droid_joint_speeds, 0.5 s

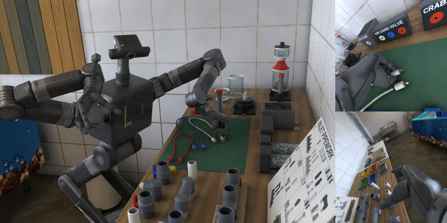R joints 37 117 20 139 -103 102 -19, 365 -414 305, 87 -10 -49, -16 -99 -7, 96, tips 15 -12 123, 21 106 124, 4 106 125, -13 107 122, -28 104 102. L joints 128 34 -117 125 -104 96 -40, 457 182 16, 5 -1 -100, -61 -79 -2, 8, tips 14 -35 124, 24 -58 126, 5 -58 125, -10 -40 61, -21 -40 55. Torso joints 170. Base. Camera 1102 -1052 669, -57 75 -35, 81 58 -7

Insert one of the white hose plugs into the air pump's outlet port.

[0.00, 0.00, 0.00, 0.00, 0.00, 0.00, 0.00, 0.00, 0.000, 0.000, 0.000, 0.000, 0.000, 0.000, 0.000, 0.000, 0.000, 0.000, 0.000, 0.000, 0.000, 0.000, 0.000, 0.15, 0.10, 0.04, 0.02, 0.16, 0.04, 0.01, 1.00, 0.000, 0.000, 0.000, 0.000, 0.000, 0.000, 0.000, 0.000, 0.000, 0.000, -0.002, -0.005, -0.001, -0.003, -0.004, 0.000, 0.000, 0.000, 0.000]
